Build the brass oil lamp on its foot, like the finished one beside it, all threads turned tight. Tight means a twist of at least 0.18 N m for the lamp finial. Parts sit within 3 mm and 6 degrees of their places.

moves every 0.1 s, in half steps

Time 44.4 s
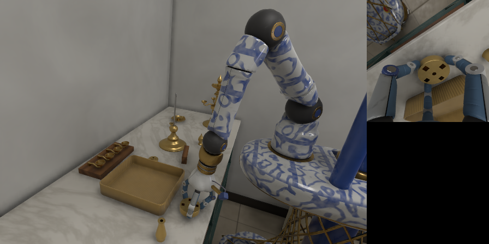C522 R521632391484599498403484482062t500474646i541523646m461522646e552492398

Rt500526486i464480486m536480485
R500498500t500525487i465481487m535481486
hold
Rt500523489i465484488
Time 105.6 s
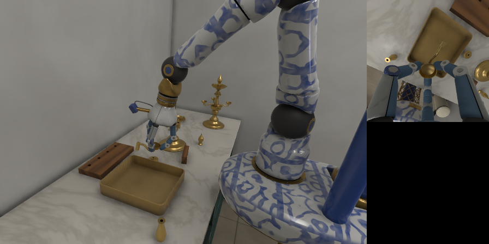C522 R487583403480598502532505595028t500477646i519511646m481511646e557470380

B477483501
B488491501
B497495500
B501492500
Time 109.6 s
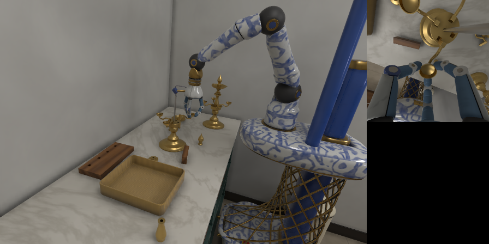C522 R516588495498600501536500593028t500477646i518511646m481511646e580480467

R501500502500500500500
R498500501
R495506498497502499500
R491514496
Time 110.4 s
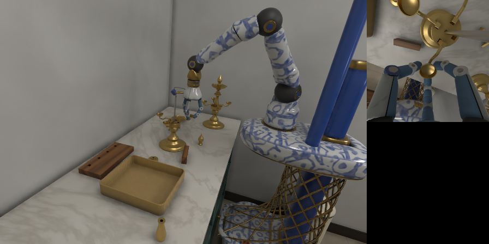C522 R515590495498600500537501593028t500477646i518511646m481511646e577481467

R500504500
R500508500499502503500
R500510500
R500510500
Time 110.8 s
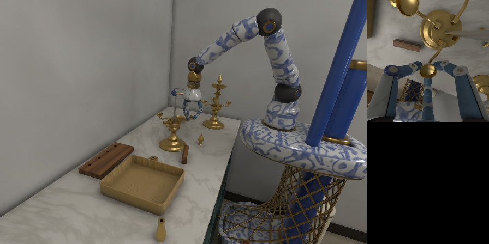C522 R515591495497600500538501593028t500477646i518511646m481511646e577482467

hold
R500502500
hold
hold
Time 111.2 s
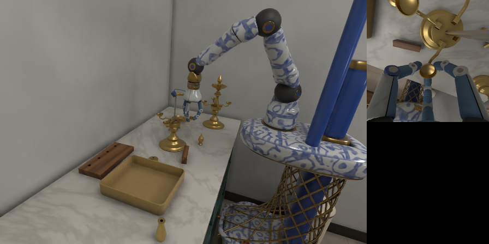C522 R515592494497600500538501593028t500477646i518511646m481511646e577482467

R500508500
R498514501
R498516501
R500512500
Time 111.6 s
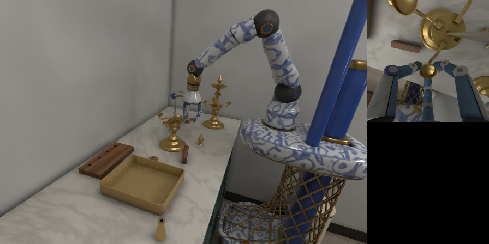C522 R515595495497600500538501592028t500477646i518511646m481511646e575483467

R502510499
R500506500t500509497i488494495m512494495
Rt500503499i496498499m504498499
Rt500499500i501500500m499500500
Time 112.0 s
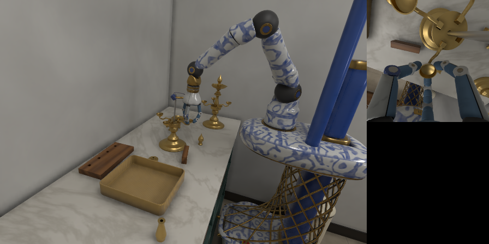C522 R515596494497600500538501593030t500477646i519511646m480511647e574484467

Rt500499500i501500500m499500500
Rt500498500i501501500m499501500
Rt500498500i502501500m499501500
Rt500495500i505503500m495503500
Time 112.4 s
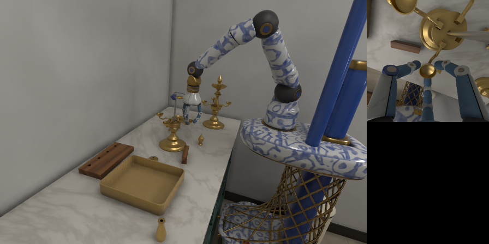C522 R515596495497600500538501593035t500474646i521512647m477512647e574484467

Rt500494500i507504500m493505499
Rm495503499
Rm498502500
hold
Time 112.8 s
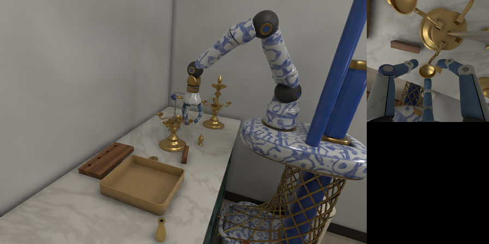C522 R515596495497600500538501593048t500469646i527516647m472516646e574484467

hold
R502482499t500505500i496497500m504498500
R503462501
R505446509501506506500t500505500i496497500m504497500
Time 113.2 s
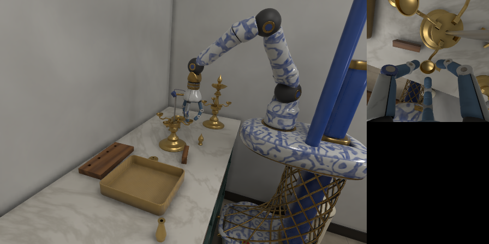C522 R515591495497600500538501592040t500473646i524514647m475514647e577482467

R503444521503516514500t500505500i496498500m504497500
R497458545503528526500t500505500i496498500m504498500
R492480568503540535500t500505500i495498500m504498500
R479508590500546532500t500505500i495498500m504498500
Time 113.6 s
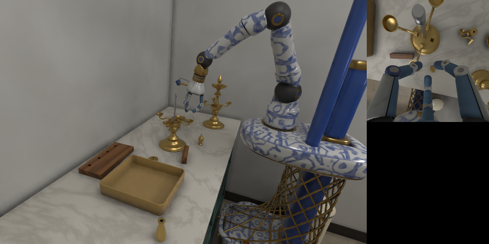C522 R513584506478597505557509581029t500479646i519511647m480512647e585476471

R467532598496548525500t500505500i496497500m504498500
R454552599493546516500t500505500i496497500m504498500
R448562593491542505500t500505500i496497500m504497500
R443568587487542498500t500505500i495497500m504497500
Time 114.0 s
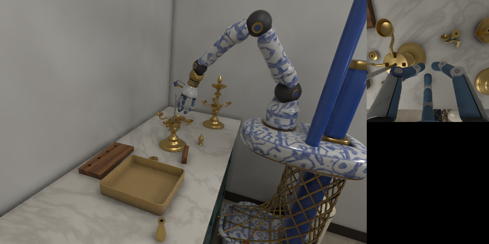C522 R504594526472596508579518558017t500486647i515508647m484509647e572482478

R438570582486542492500t500505500i495497500m505497500
R434572575486540487500i495497500m505498500
R431572570486540483500t500502500m505498500
R434568559487538480500t500502499i496498498m503498498
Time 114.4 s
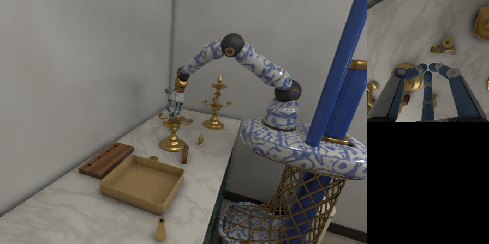C522 R490609541485599504594513530006t500490646i509505647m490506647e552504487

R442562548489534481500t500506498i492496496m507496496
R451552536492530482500t500500501i499500500m501499500
R462542526494524485500t500498501i502501501
R474532515496516489500
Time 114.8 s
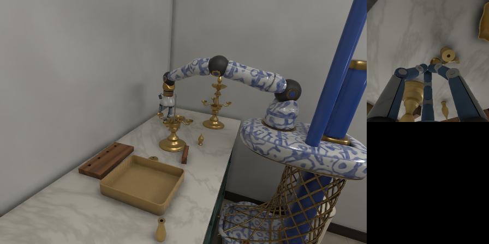C522 R481619549498600500599502510004t500490647i508505646m491505646e542528499

R484524509499510494500
R493514504
hold
hold
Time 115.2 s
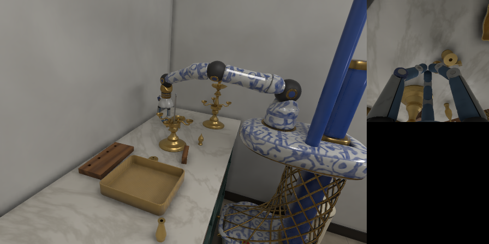C522 R480621549500600500600500507005t500490647i509505646m491505646e542534502

hold
R499514498499494498500
R499530498499490498500
R499538498498492501500
